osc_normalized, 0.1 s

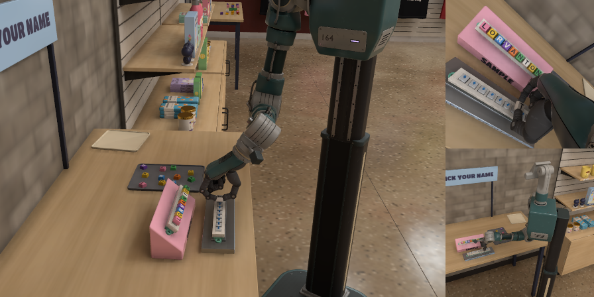R 442 -142 50, 0 0 -100, 55 -84 0, 5, tips 18 33 107, 19 61 108, 7 45 62, -10 42 56, -22 41 51. Base. Camera 1329 456 678, -76 -51 -41, -56 83 2

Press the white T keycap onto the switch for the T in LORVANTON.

[-0.001, -0.001, -0.012, -0.002, -0.009, -0.002, 1.00, 0.000, 0.000, 0.000, 0.000, 0.000, 0.000, 0.000, 0.000, 0.000, 0.000, 0.000, 0.000, 0.000, 0.000, 0.000, 0.000, 0.000, 0.000]
